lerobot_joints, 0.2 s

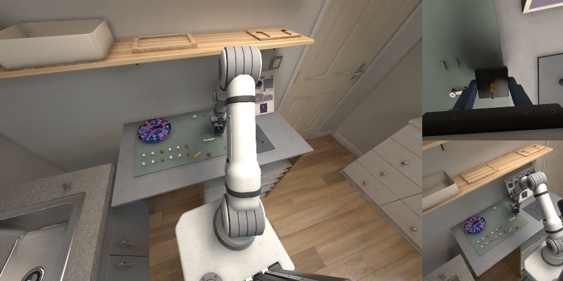R joints 17 36 104 1 39 -8, 574 -155 67, 1 0 -100, -17 -99 -1, 55. Torso joints 578. Base. Head -21 50. Camera -4 122 705, 60 -23 -76, -36 -93 0
{"j1.pos": 16.9, "j2.pos": 36.2, "j3.pos": 103.6, "j4.pos": 0.7, "j5.pos": 39.5, "j6.pos": -7.6, "grip.pos": 50, "t1.pos": 578.0, "forward.pos": 0.0, "left.pos": 0.0, "turn_left.pos": 0.0, "pan.pos": -21.3, "tilt.pos": 49.8}

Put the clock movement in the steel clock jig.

{"j1.pos": 22.5, "j2.pos": 35.0, "j3.pos": 106.5, "j4.pos": -0.1, "j5.pos": 38.1, "j6.pos": -13.8, "grip.pos": 41, "t1.pos": 578.0, "forward.pos": 0.1, "left.pos": 0.0, "turn_left.pos": 0.0, "pan.pos": -21.3, "tilt.pos": 49.8}
